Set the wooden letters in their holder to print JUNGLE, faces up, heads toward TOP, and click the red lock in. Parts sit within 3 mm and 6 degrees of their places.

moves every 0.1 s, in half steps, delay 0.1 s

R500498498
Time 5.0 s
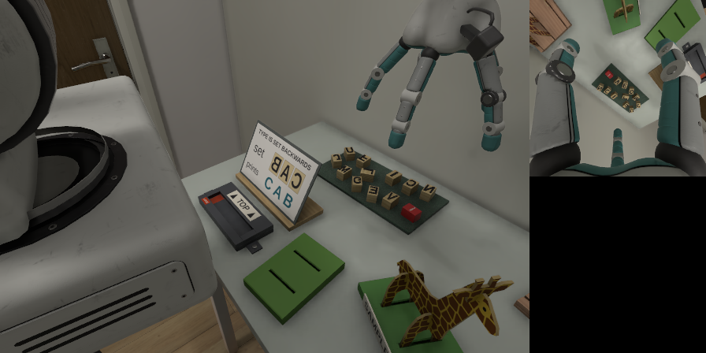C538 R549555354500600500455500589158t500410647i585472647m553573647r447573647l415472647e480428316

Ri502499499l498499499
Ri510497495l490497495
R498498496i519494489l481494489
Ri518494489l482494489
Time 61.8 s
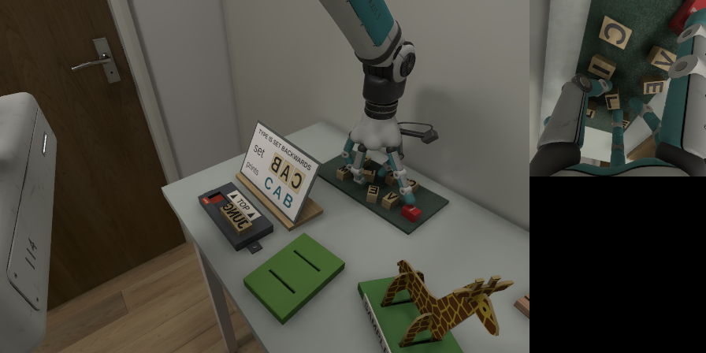C538 R547614396500600500401500488038t500474647i611464631m516522646r484522646l391465632e486487344

Rm498497500r503497500
Rt500502500m497497500r503497500
Rt500502499m499500500r501499500l497499497
Rt500504498i499500501m499499499r501497499l499500499
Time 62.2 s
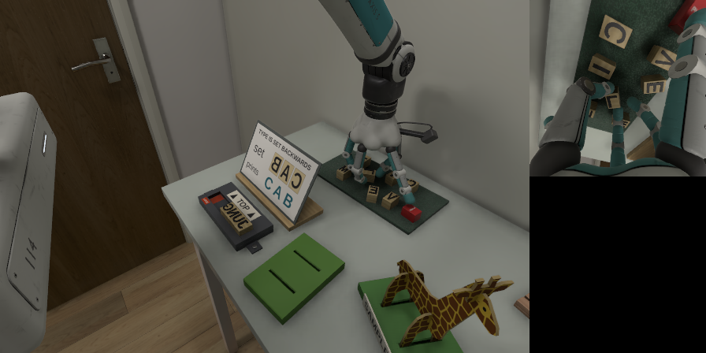C538 R547614396500600500401500488030t500478647i611464631m513519646r486520647l391465632e486487344

R500492496i497501503l501500501
R500484496t500505498i496501504m499498499r502496498l502500502
R500470498i496501503l502500501
R500462498t500504499i497501502r502495498
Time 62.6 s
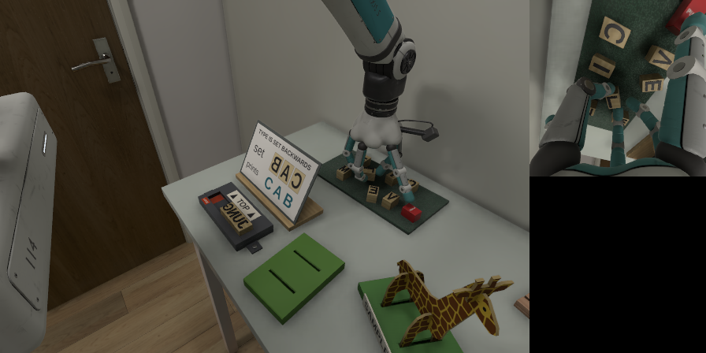C538 R547612396500600500401500488029t500479646i608465634m513518645r486521647l393465634e486486344

R498468498t500503499i499500501l501501501
R498478496l504502503
R500486498
R500490498
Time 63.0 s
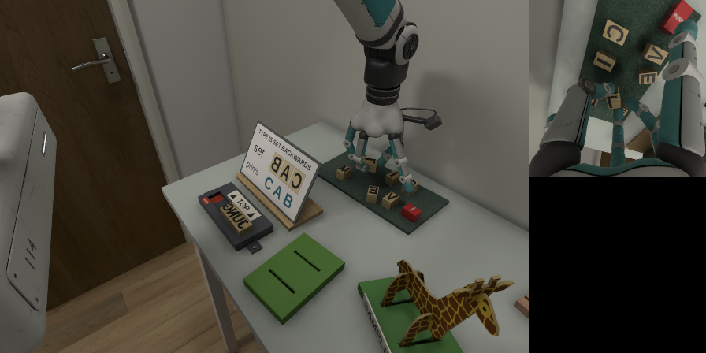C538 R547606396500600500401500488028t500479647i604466637m512517645r486521647l396466637e484481343

Rl503501502
hold
hold
R500488498
R498474496500502500500
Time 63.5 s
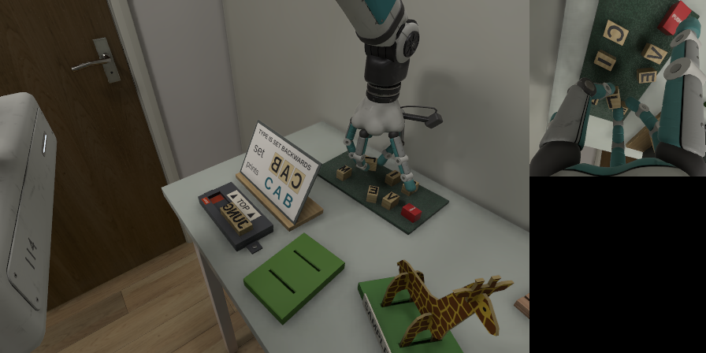C538 R547605396500600500401500488028t500479647i605466636m512517645r486521647l399468639e484481343

R487444496500506500500
R475420493498514500500
R456408489498534500500
R438414486496552502500
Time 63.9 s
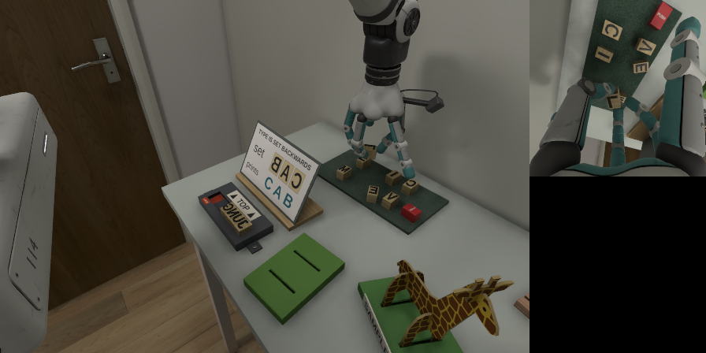C538 R545595395500600500400500493028t500479647i605465636m512517645r486521647l400468639e481472342

R425428483494562503500
R417444482494568503500
R411456481494570501500
R405466482492570501500
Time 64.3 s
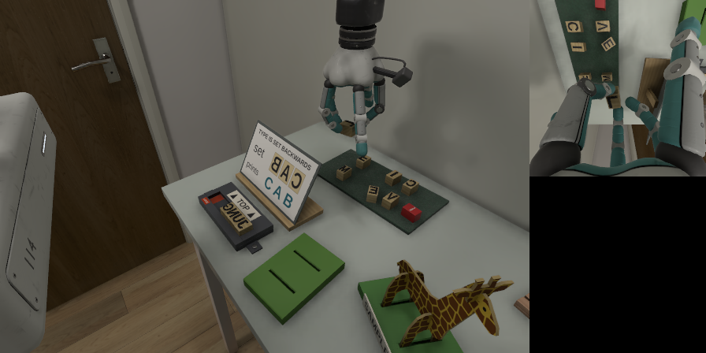C538 R529579392499600497407500537028t500479647i605465636m512517645r486521647l400468639e470455338

R401478480492570501500
R401488480492570501500r501494498l501500500
R401498478492570499500
R401506480492570499500
